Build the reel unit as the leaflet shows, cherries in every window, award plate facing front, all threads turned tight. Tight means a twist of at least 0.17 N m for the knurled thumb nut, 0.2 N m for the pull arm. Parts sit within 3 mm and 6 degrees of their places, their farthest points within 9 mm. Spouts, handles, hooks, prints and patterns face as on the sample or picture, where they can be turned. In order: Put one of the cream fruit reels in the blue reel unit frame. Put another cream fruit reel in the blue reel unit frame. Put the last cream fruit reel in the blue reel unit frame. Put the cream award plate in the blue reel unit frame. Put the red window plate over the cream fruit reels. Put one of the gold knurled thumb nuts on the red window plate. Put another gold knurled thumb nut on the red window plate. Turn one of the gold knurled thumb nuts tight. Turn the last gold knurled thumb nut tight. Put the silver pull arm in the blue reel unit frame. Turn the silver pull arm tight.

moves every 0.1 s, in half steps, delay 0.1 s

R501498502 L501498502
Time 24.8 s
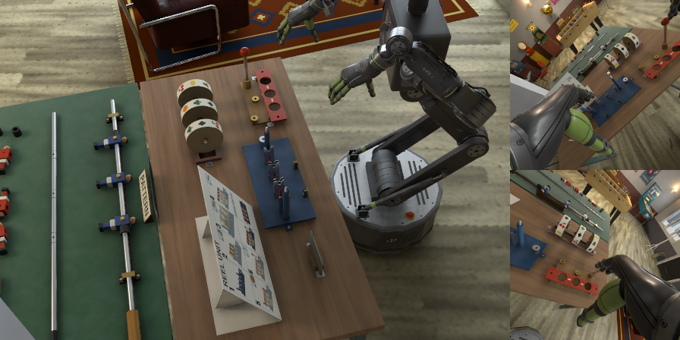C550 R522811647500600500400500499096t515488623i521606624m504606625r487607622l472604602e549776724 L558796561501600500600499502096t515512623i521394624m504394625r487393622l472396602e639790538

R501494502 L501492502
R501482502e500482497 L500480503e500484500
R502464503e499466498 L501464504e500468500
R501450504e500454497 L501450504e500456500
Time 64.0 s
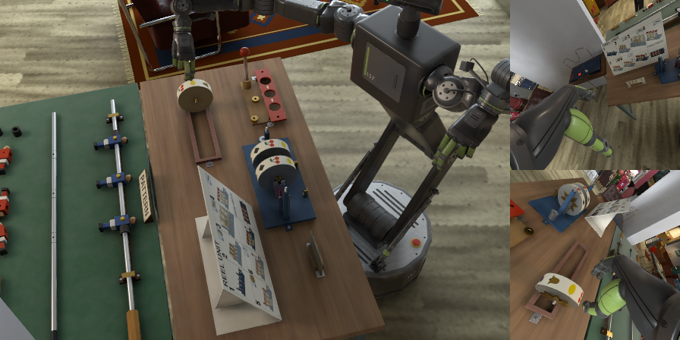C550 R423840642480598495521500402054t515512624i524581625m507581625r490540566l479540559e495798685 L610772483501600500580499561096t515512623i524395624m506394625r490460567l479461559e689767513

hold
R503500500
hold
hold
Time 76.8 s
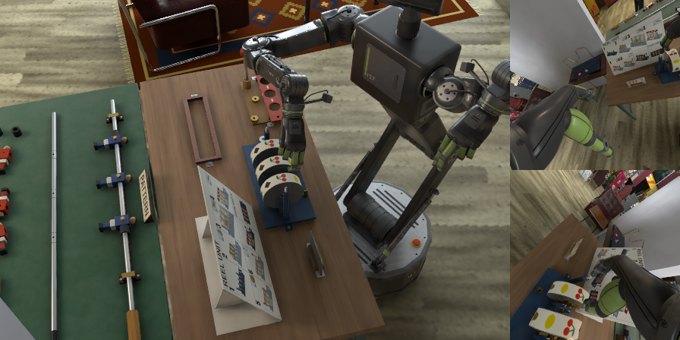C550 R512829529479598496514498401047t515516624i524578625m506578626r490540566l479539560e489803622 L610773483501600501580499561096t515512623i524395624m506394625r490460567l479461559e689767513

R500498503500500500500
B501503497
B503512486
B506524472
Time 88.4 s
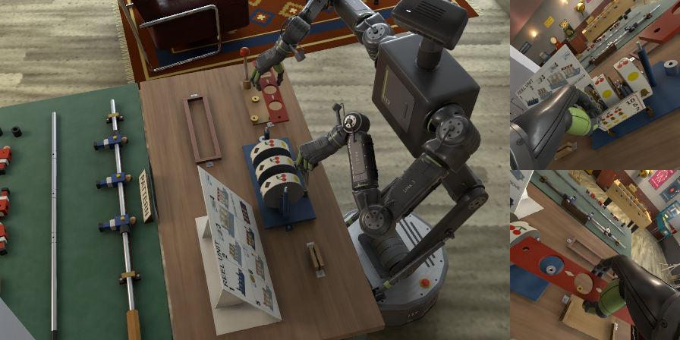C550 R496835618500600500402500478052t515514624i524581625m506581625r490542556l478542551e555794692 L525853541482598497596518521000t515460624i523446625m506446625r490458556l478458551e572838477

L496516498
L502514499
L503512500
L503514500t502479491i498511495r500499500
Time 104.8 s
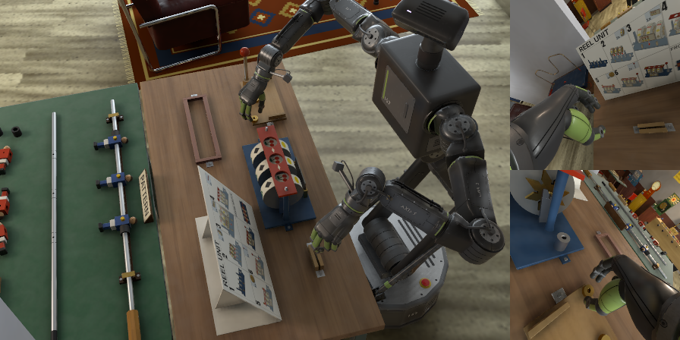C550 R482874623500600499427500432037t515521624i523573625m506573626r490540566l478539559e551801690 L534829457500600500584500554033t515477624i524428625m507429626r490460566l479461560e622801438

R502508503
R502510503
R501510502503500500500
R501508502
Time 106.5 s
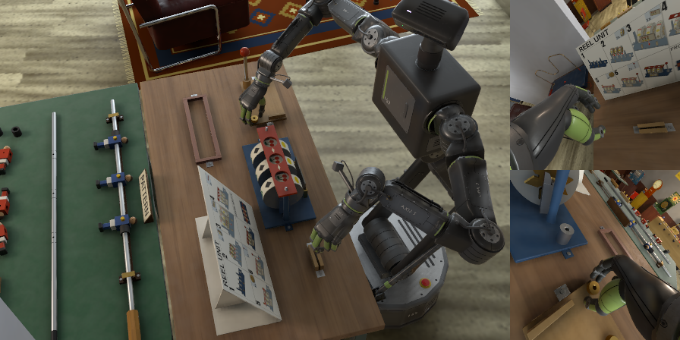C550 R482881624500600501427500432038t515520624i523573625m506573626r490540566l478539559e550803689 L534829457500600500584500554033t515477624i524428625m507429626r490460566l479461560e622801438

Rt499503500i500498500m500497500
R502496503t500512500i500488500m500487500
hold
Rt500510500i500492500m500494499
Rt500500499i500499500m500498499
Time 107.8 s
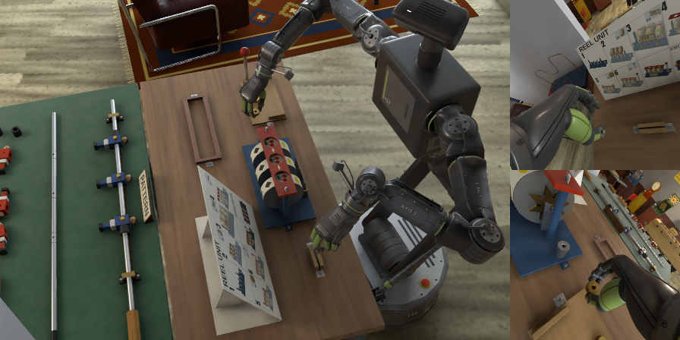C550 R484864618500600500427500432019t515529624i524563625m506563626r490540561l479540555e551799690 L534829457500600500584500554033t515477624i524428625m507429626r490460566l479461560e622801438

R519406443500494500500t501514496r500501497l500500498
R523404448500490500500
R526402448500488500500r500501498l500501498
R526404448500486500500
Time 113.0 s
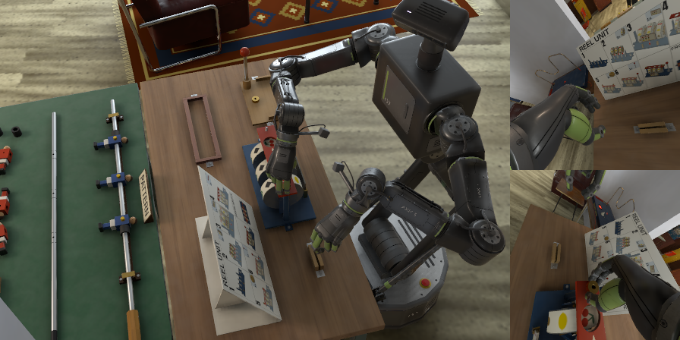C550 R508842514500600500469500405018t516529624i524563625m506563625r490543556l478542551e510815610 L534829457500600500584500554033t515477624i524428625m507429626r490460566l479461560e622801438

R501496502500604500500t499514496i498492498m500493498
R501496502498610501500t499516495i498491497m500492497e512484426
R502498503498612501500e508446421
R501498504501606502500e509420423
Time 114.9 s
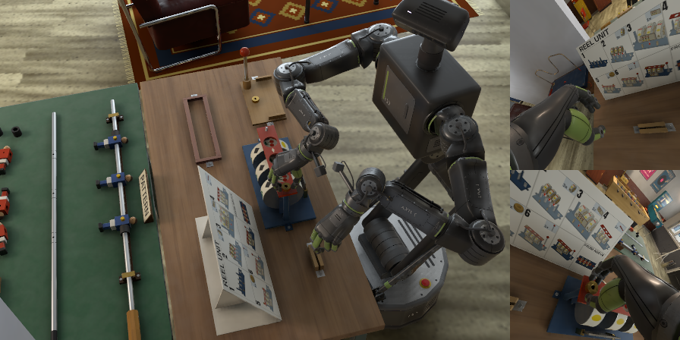C550 R508842514500600500400500497029t515524624i524568625m506569626r490543556l478542551e514803589 L534829457500600500584500554033t515477624i524428625m507429626r490460566l479461560e622801438

Rt500497500r500499504l500499503
Rm500501499r500498506l501498505
Rr500499505l500499504
hold
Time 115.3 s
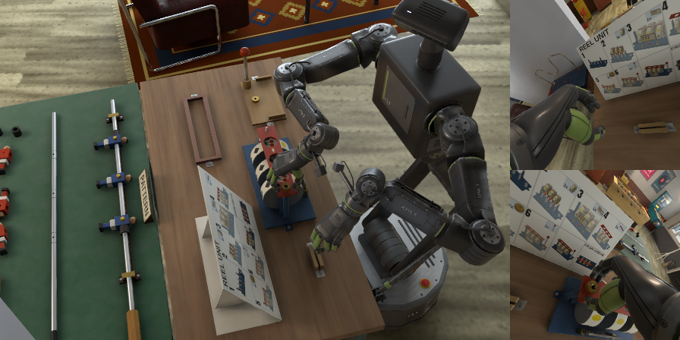C550 R508842514500600500400500496036t515521624i524572625m506572625r490540563l478539557e514803589 L534829457500600500584500554033t515477624i524428625m507429626r490460566l479461560e622801438

hold
R501476504r500500501l501500501e497474502
R500452507500498500500t500499500i500501500m500501500e496448501
R496442525498496501500e488432524 Le500496500
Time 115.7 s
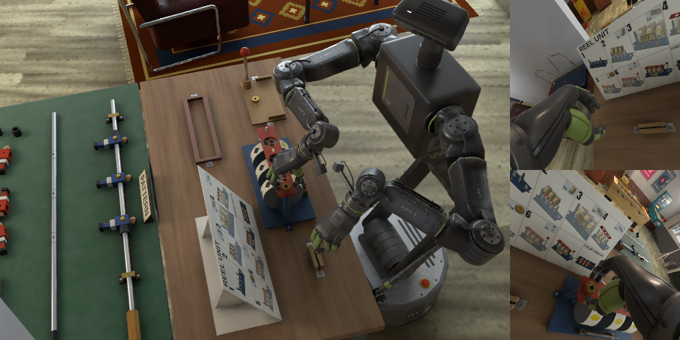C550 R508837514500600500400500496036t515521624i524572625m506572625r490541565l479539559e513798589 L534829457500600500584500554033t515477624i524428625m507429626r490460566l479461560e622800438

R493450550500494500500e483430548
R487468582500492500500e478434584
R484486602500490500500e480452606
R483498610500490500500e484480615
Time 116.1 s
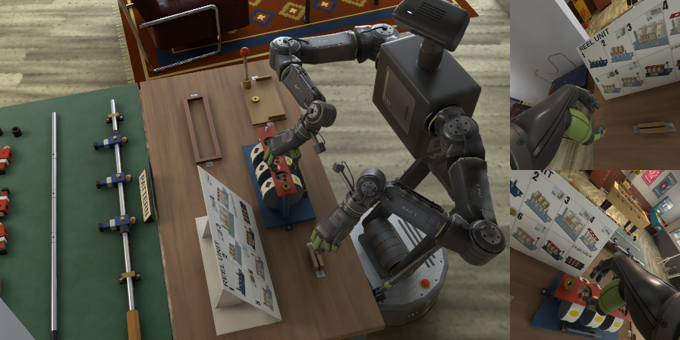C550 R505831529499600499401499490037t515520624i524573625m506573625r490541566l479539559e509785606 L534829457500600500584500554033t515477624i524428625m507429626r490460566l479461560e622800438

R483502610502490499500e491500617
R485500609502488499500e500506620
R486500608502488499500e512504622
R486500608500490500500
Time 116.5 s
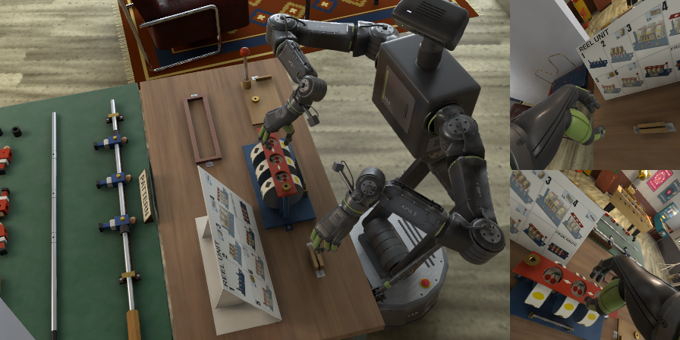C550 R502831553500600500402500481037t515520624i524573625m506573625r490541566l479539559e509785633 L534829457500600500584500554033t515477624i524428625m507429626r490460566l479461560e622800438

R485500609500490500500
R484498608499488498500
R484500608500488497500
R485500609502490499500
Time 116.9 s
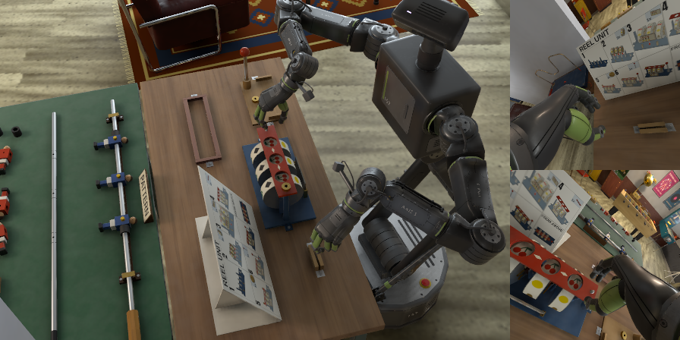C550 R498831573500600499403500474037t515520624i524573625m506573625r490541566l479539559e515787653 L534829457500600500584500554033t515477624i524428625m507429626r490460566l479461560e622800438

R485500609500490500500
R484502608500488500500
R482508606500488500500
R484516605500488500500
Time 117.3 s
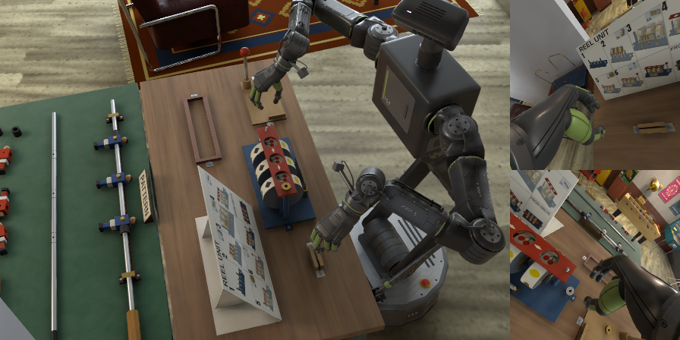C550 R495832596500600500406500466037t515520624i524573625m506573625r490541566l479539559e532791677 L534829457500600500584500554033t515477624i524428625m507429626r490460566l479461560e622800438

R483526603500490500500
R482536599500490500500
R481544594500488500500
R480554590500488500500
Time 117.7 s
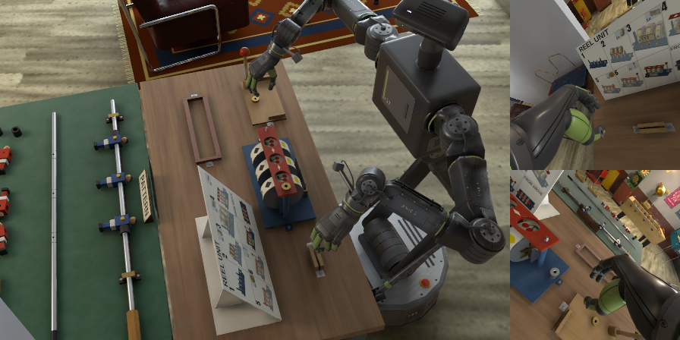C550 R491839618500600500409500459037t515520624i524573625m506573625r490541566l479539559e552794691 L534829457500600500584500554033t515477624i524428625m507429626r490460566l479461560e622801438

R479560586500488500500
R481562582498488501500
R483564583498490501500
R485564576501490502500
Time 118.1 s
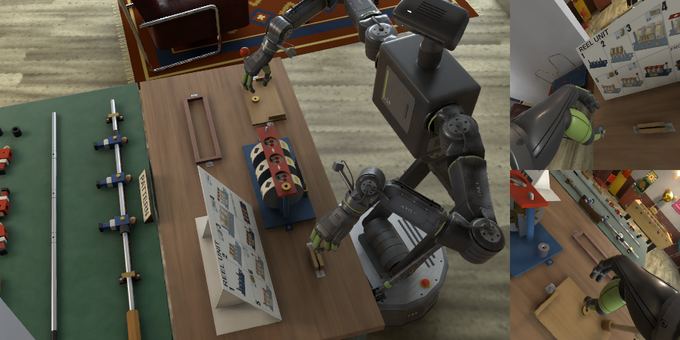C550 R486854638500600499413500450037t515520624i524573625m506573625r490541566l479539559e566794696 L534829457500600500584500554033t515477624i524428625m507429626r490460566l479461560e622801438

R485566566501490502500
R489566546
R495564526500496500500
R500552510
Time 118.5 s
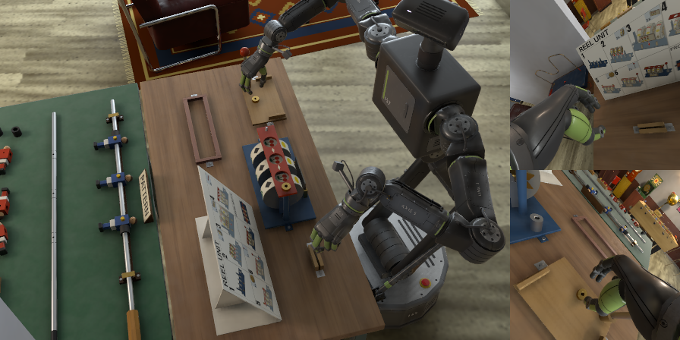C550 R483867649500600499416500446037t515520624i524573625m506573625r490541566l479539559e566793696 L534829457500600500584500554033t515477624i524428625m507429626r490460566l479461560e622801438

R501538502
R502520499
R502506499
hold
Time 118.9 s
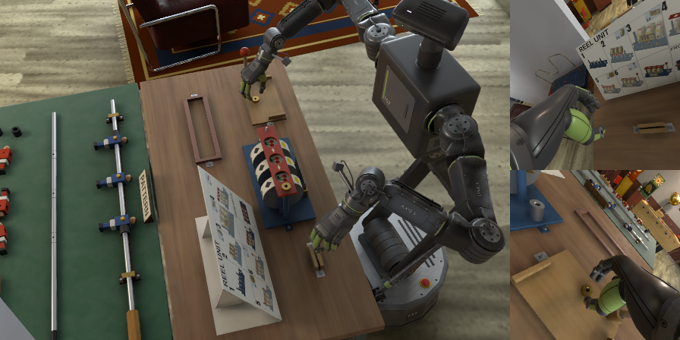C550 R483874650500600499416500446037t515520624i524573625m506573625r490541566l479539559e563794695 L534829457500600500584500554033t515477624i524428625m507429626r490460566l479461560e622801438

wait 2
R503498500
hold
R503502500
R506506501503500500500
R506508501
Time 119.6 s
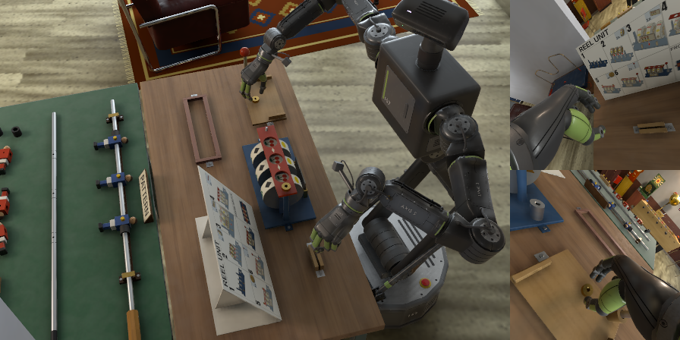C550 R483875650500600500416500446037t515520624i524573625m506573625r490541566l479539559e563794695 L534829457500600500584500554033t515477624i524428625m507429626r490460566l479461560e622801438

R504508499
R503510500
R503508500
R502508499
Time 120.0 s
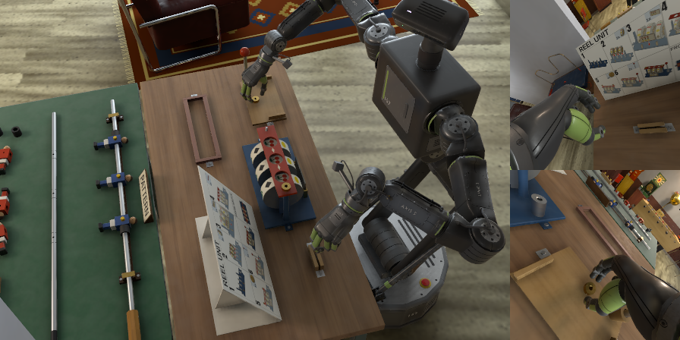C550 R484877650500600501416501446037t515520624i524573625m506573625r490541566l479539559e562794695 L534829457500600500584500554033t515477624i524428625m507429626r490460566l479461560e622801438

R502508499
R503508500
R501508502
R502510499
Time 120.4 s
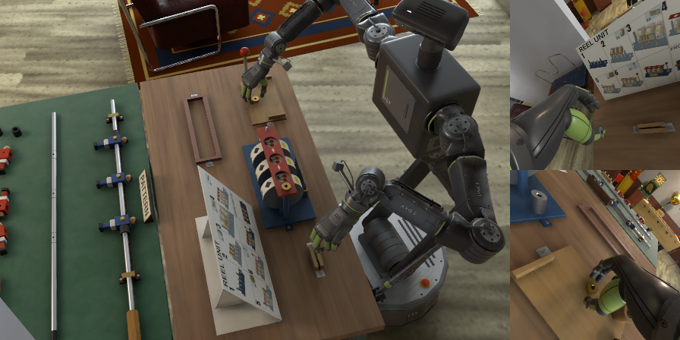C550 R484879650500600501416501446037t515520624i524573625m506573625r490541566l479539559e561795695 L534829457500600500584500554033t515477624i524428625m507429626r490460566l479461560e622801438

R502510499
R503508500
R503498500
Ri499501501m500501501
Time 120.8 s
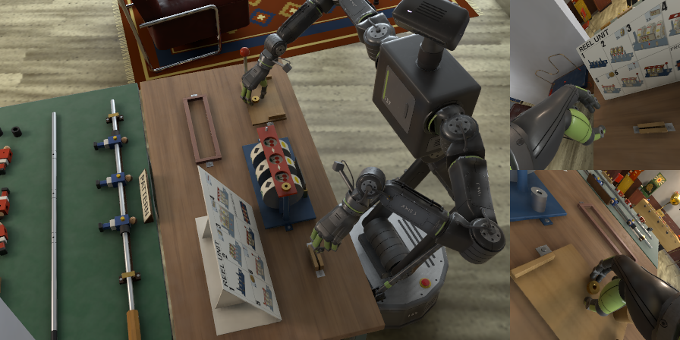C550 R484881650500600501416500446038t515520624i524573625m506573625r490541566l479539559e560795694 L534829457500600500584500554033t515477624i524428625m507429626r490460566l479461560e622801438

hold
hold
Ri500501500
hold
R501498502t500510500i500489500m500489500
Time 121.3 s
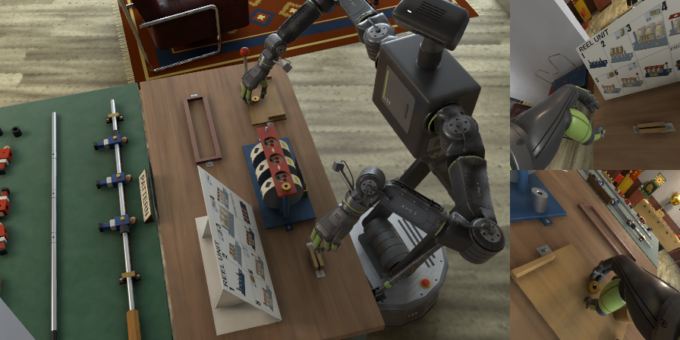C550 R484880650500600501416500445038t515520624i523573625m506573625r490541566l479539559e561795694 L534829457500600500584500554033t515477624i524428625m507429626r490460566l479461560e622801438

R502498503t500512500i500488500m500488500
R504498502t500511500i500488500m500488500
Rt500501500m500497499
Rt501504498i500498498m500497498
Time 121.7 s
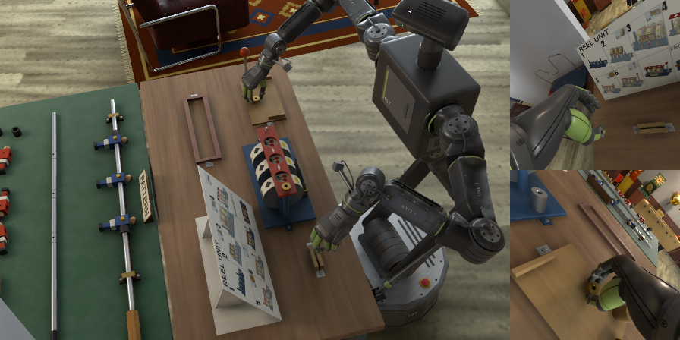C550 R484880650500600501416500446021t515527625i524562626m506564626r490541566l479539559e561795695 L534829457500600500584500554033t515477624i524428625m507429626r490460566l479461560e622801438

Rt501511497i499496498m500496497r500500497l500500498
Rt502516496i499495498m500494498
Rm500494498r500500497l501500497
Ri499493498m500493498r500500497
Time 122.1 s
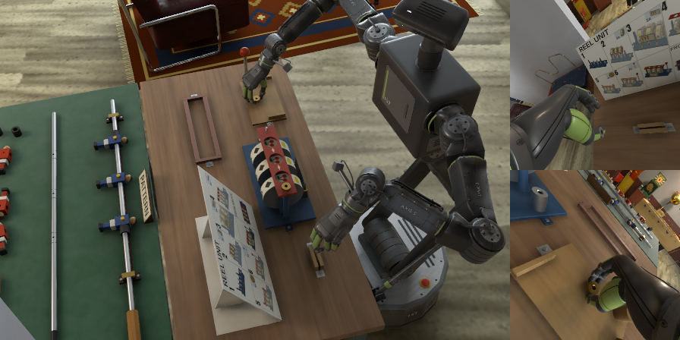C550 R484880650500600501416501446019t515529624i524563625m506564625r490540563l479539557e561795695 L534829457500600500584500554033t515477624i524428625m507429626r490460566l479461560e622801438

R500496497l501501498
R502496496r500500497l500500498
hold
Rr500501497l500500498
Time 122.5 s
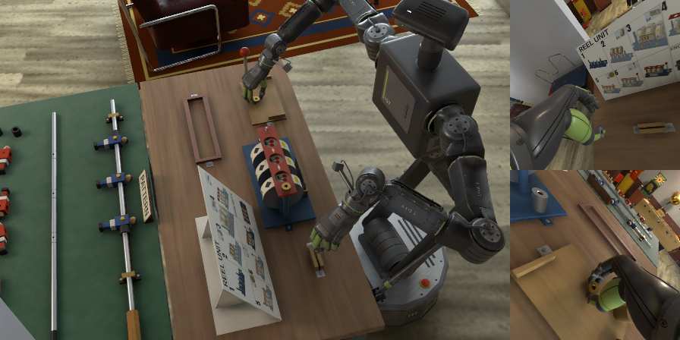C550 R484880649500600501416501445019t515529624i524563625m506564626r490540560l479540555e561795695 L534829457500600500584500554033t515477624i524428625m507429626r490460566l479461560e622801438

hold
hold
R502480499r500501498l500501498
R503456498
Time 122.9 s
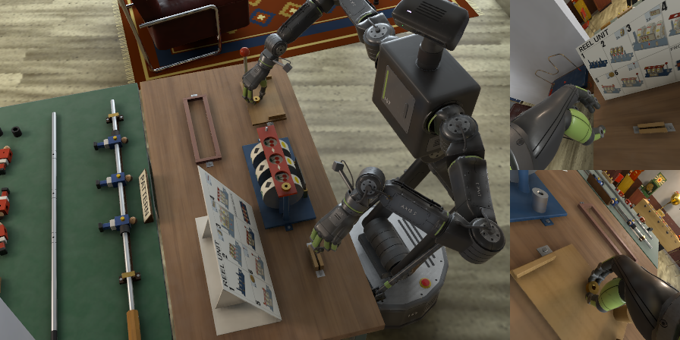C550 R484879649500600501416501446019t515529624i524563625m506564626r490541558l479540553e561795695 L534829457500600500584500554033t515477624i524428625m507429626r490460566l479461560e622801438

R506438485
R510428470r499501499l500501499
R511420449500496500500
R515414434500490500500
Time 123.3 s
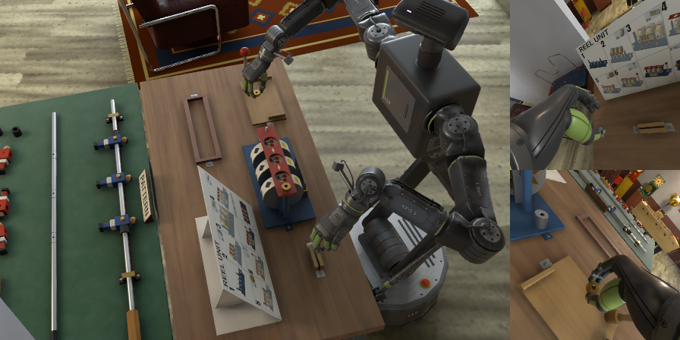C550 R485865643500600501417500445019t515529624i524563625m506564626r490543556l478541551e565793696 L534829457500600500584500554033t515477624i524428625m507429626r490460566l479461560e622801438

R516420425500480500500
R515430424500470500500
R513438425500462500500
R515442426499460498500
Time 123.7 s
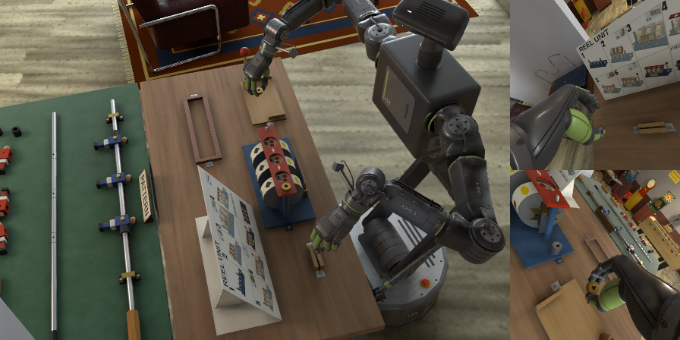C550 R488850627500600501429500429019t515529624i524563625m506564626r490543556l478542551e560794694 L534829457500600500584500554033t515477624i524428625m507429626r490460566l479461560e622801438

R514444429499460498500
R513446430500460500500 Lt500501501i500499500m500499500
R513446430500462500500 L498498511500494500500
R513446428500462500500 L492498523500486500500t500501500
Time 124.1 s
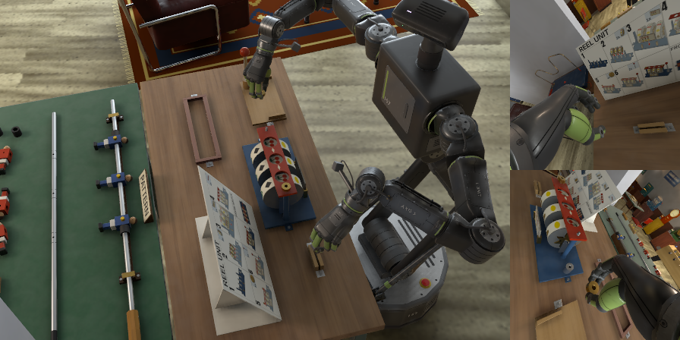C550 R490838612500600501453501412019t515529624i524563625m506564626r490543556l478542551e549795690 L533829458500600500583500555035t515478625i524428625m507428626r490460566l479461560e621801438

R511450429500460500500 L483498540500476500500
R510458427499460498500 L478500554500468500500
R511470424497462500500 L476500561500464500500
R511484422498462501500e440488447 L474500562500464500500e405498527
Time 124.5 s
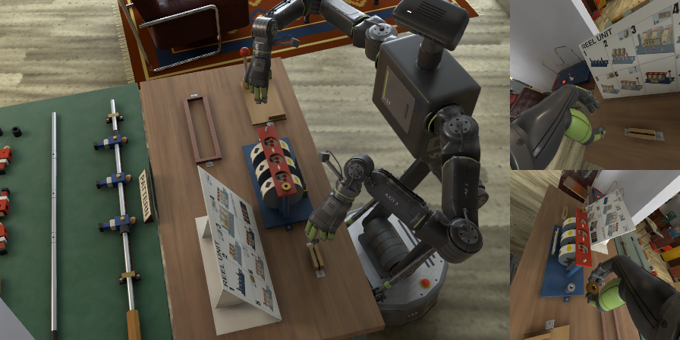C550 R492830598500600501477501403019t515529624i524563625m506564626r490543556l478542551e539795683 L529829466500600500572500569035t515478624i524427625m507428626r490460566l479461560e610802439

R511496419500462500500 L474498562500464500500e409482529
R510506420500462500500 L476498561500464500500e413468533
R509520436500464500500e452508443 L477500562503462500500e414456542
R506526455498470501500 L475496564503462500500
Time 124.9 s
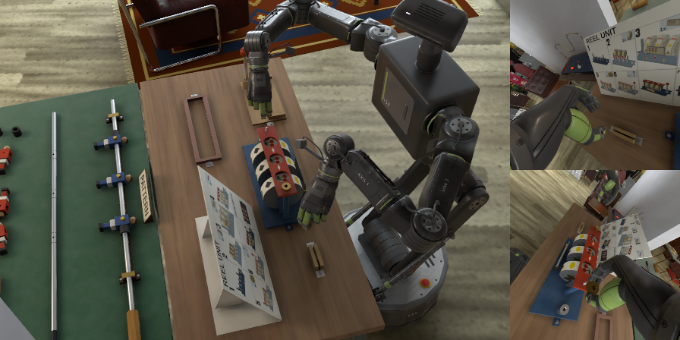C550 R493832579500600501508501400019t515529624i524563625m506564626r490543556l478542551e523795667 L523830481500600500548500588036t515478624i524427625m507428626r490460566l479461560e586797448

R505530476497476500500 L474498565500464500500e425424554
R504534492499480498500 L475502564500464500500e432428559
R503518500500458500500 L474496562500462500500e437436565
R503504500498426501500 L476496561503462500500e440450570
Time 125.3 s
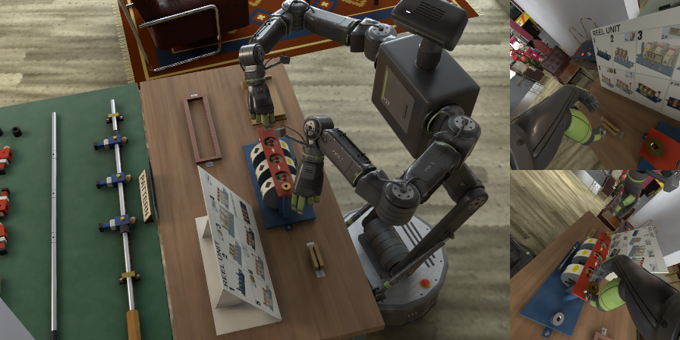C550 R494838576500600500531500405019t515529624i524563625m506564626r490543556l478542551e520798662 L517830494500600499522501598036t515478624i524427625m507428626r490460566l479461560e571782460

R502498499498406501500 L476498561503462500500e444460575
R502496496500400500500 L475500559502464499500e448468577
R503496498500400500500 L476502558500464500500e453476578
R502496499501400502500 L480504553501466502500e460484573
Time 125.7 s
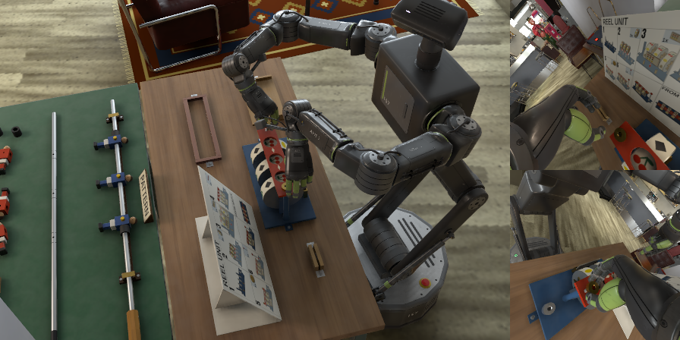C550 R494838576500600499585499448019t515529624i524563625m506564626r490543556l478542551e512799646 L511830507500600499494501600036t515478624i524427625m507428626r490460566l479461560e560775477

R503498500501400502500e475478414 L487514542501470502500e470492560
R504496499501402502500e483450420 L494520525502474499500e481492544
R504494499501406502500e490434430 L500524510502478499500e487498530
R503494498500410500500e496432435 L501520502501484502500e492502516
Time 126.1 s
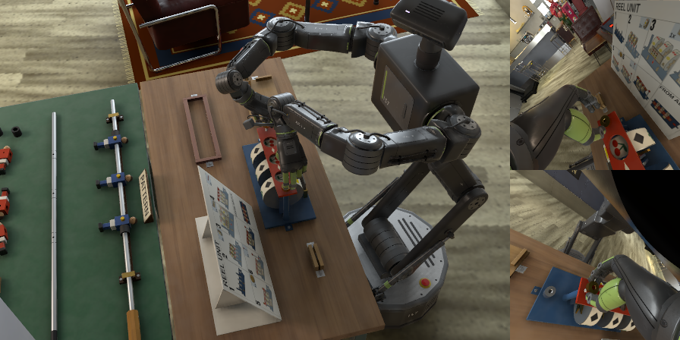C550 R494838576500600500598500518019t515529624i524563625m506564626r490543556l478542551e508790630 L508834514500600500474500596036t515478624i524427625m507428626r490460566l479461560e555773487

R503496498500436500500e501450454 L502514499501492502500e494502509
R502498499500470500500 Le499492508
R503498500500490500500 L503500500500500500500
Rt503514496m499492497e501496494
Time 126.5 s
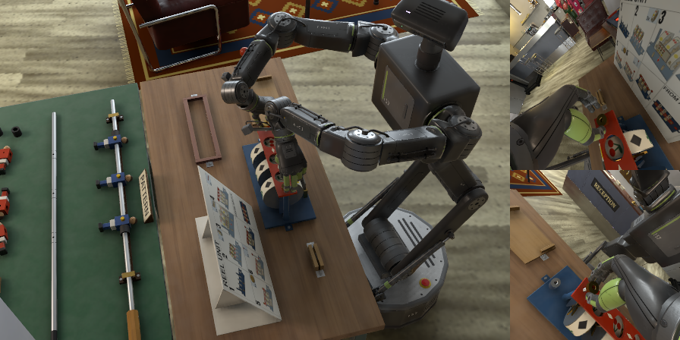C550 R494838576500600500589500546019t515529624i524563625m506564626r490543556l478542551e508783625 L508836514500600500470500595036t515478624i524427625m507428626r490460566l479461560e555772488

L503498500
hold
hold
hold
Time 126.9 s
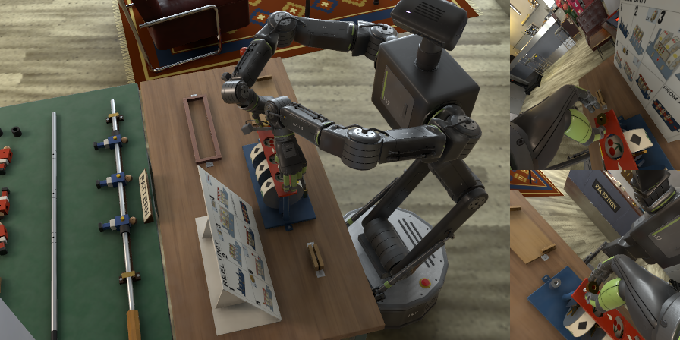C550 R494838576500600500589500546019t517529624i524563625m506563625r490543556l478542551e508782625 L508836514500600500470500595036t515478624i524427625m507428626r490460566l479461560e555772488

R503498500
Rt500514496m500494497 L505498496
hold
R504498499 L505498496
hold
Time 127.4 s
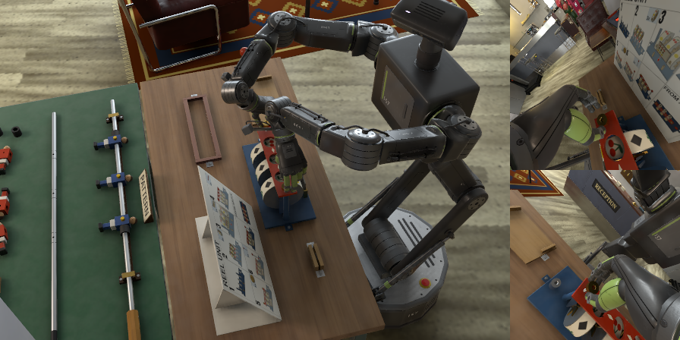C550 R494838576500600500589500546019t516529624i524563625m506563625r490543556l478542551e508783625 L508836513500600500470500595036t515478624i524427625m507428626r490460566l479461560e555772488

hold
Lt500501500m500499500
L503500498
L505504496e500496503
L506508498e499494506
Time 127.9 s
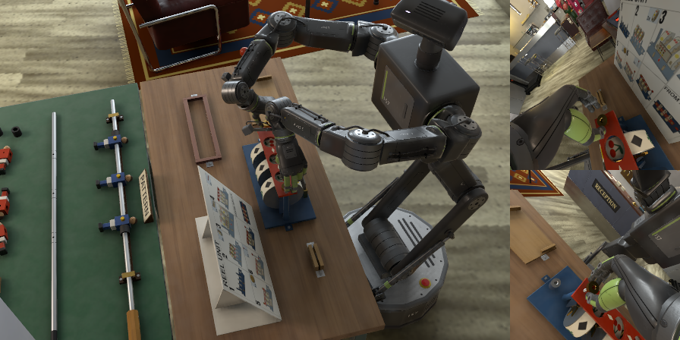C550 R494838576500600500589500546019t515529624i524563625m506564625r490543556l478542551e508783625 L509837513500600500470500595037t515479624i524427625m507427626r490460566l479461560e555771488

L506508498e500490507
L506510498
L503508498
L503510498
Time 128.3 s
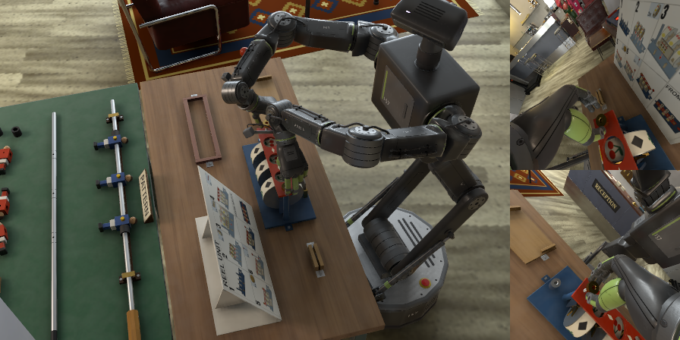C550 R494838576500600500589500546019t515529624i524563625m506564625r490543556l478542551e508783625 L509839513500600500470500595037t515479624i524427625m507427626r490460566l479461560e556770488

L503510498500498500500
L503510500
L503510500
L503510500
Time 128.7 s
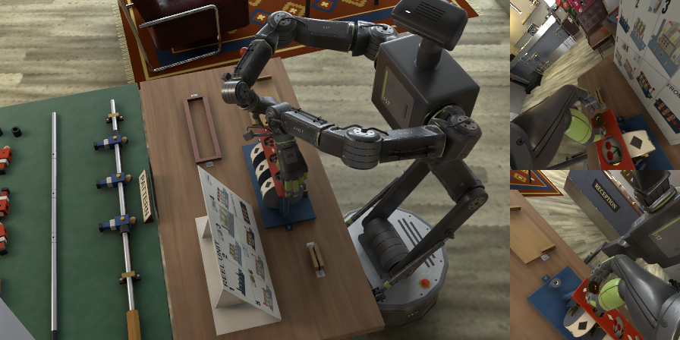C550 R494838576500600500589500546019t515529624i524563625m506564625r490543556l478542551e508783625 L509842513500600500469500595037t515479624i524427625m507427626r490460566l479461560e555772488

L504510499
L503508498
L502508499
L503498500
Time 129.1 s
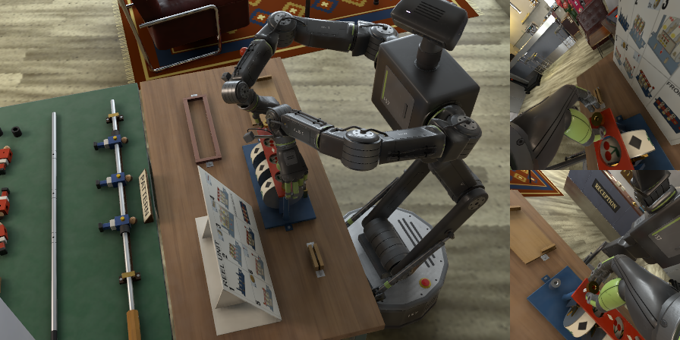C550 R494838576500600500589500546019t515529624i524563625m506564625r490543556l478542551e508783625 L509843513500600500469500595037t514480624i524427625m507427626r490460566l479461560e555773488

hold
hold
L503498498
hold
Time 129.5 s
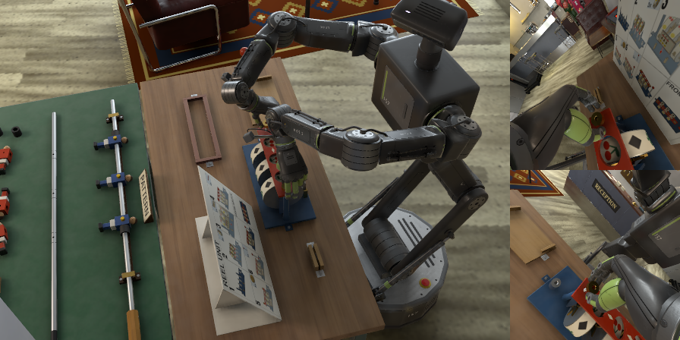C550 R494838576500600500589500546019t515529624i524563625m506564625r490543556l478542551e508783625 L509843513500600500469500595037t515480624i524427625m507427626r490460566l479461560e555773488

hold
R502504499t501516495i498492498m501493498 L503492500t500490500i500511500m500511500
R499510498t501517495i498491498e499498488 L501486502t500488500i500512500m500513500
R499510498m500492497e501494492 Lt500495500i500509500m500509500
R502506499i498491497e500492490 Lt501498499i499497499m499497499l500500499
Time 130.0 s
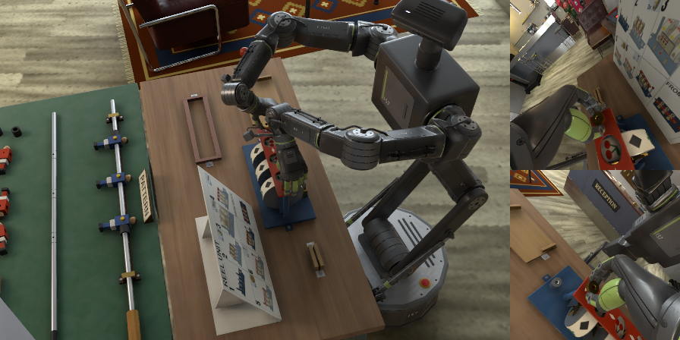C550 R493840576500600500589500546019t515529624i524563626m507564626r490543556l478542551e508782624 L509842513500600500469500595022t514475625i524437626m507438626r490460566l479461560e555772489

R504508499 Lt502492497i499498499m499497498r500500497l500500498
R505508496 L503496498t502485496i499502498m499501497l501500497
R503510498 Lt502485496r500500497
R503508498 Lt502483496i499506499m500506499r500500497l501499497
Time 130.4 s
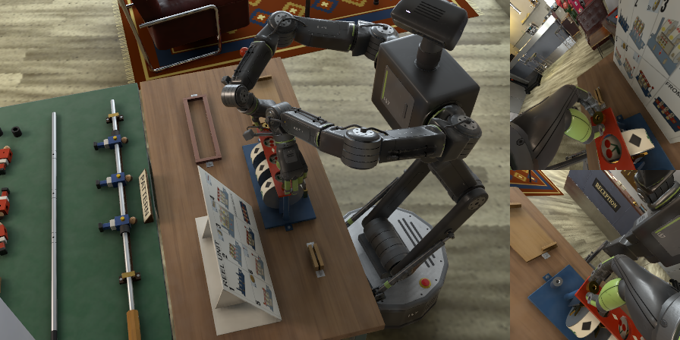C550 R493842576500600500589500546019t515530624i523563626m506564626r490543556l478542551e508782624 L509842514500600500470500595021t515472624i523436624m506437623r490460563l479461557e555772489

Li499506499r500500497
R502502496 Li499507498m500505499r500500497l500500498
Lr500500497l500500498
Lt502484495m500503499l500500498
R503502498500508500500 L502496496500508500500i499506499r500499497l500499498
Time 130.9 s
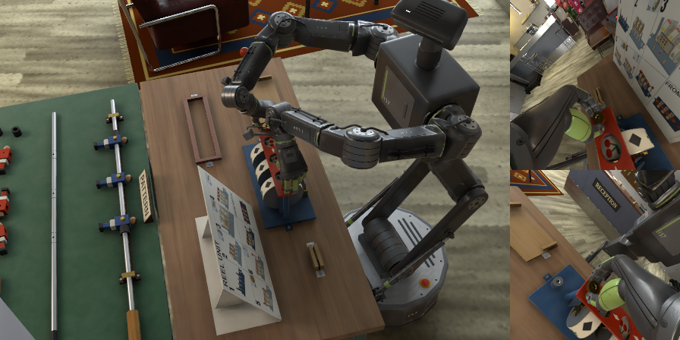C550 R493843576500600500589500546019t515530624i523563626m506564625r490543556l478542551e508782624 L509842513500600500470500595019t515472624i523437624m506439623r490460559l479460554e555772489

R502502499500546500500 L502496496500544500500l500499498
R502500499500586500500e505506549 L500496497500582503500
R502500499501606502500 L502496499500602503500
R502500499501612502500e515502584 L502496499498608501500r500498499l500499499e542474443
